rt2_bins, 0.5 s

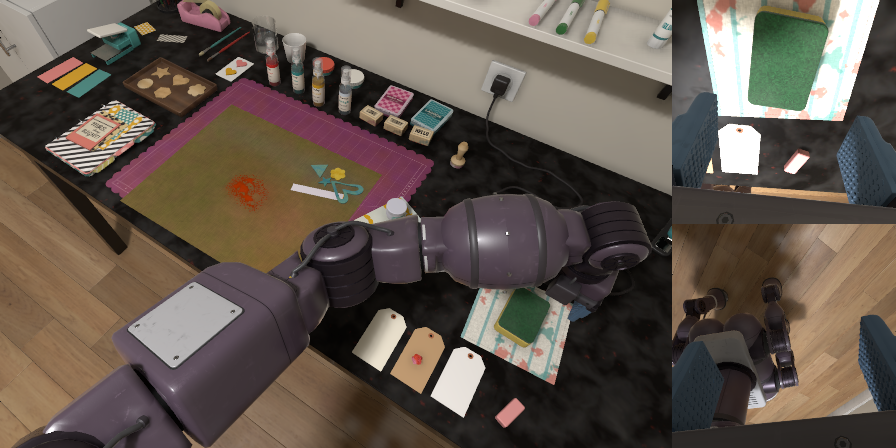R 530 -306 304, 0 0 -100, 0 -100 0, 94. L 886 380 127, 1 0 -100, 67 -75 0, 83. Camera 486 187 726, 12 54 -83, 98 -20 1

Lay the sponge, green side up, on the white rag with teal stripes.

1 128 128 128 128 128 128 0 128 128 128 128 128 128 30
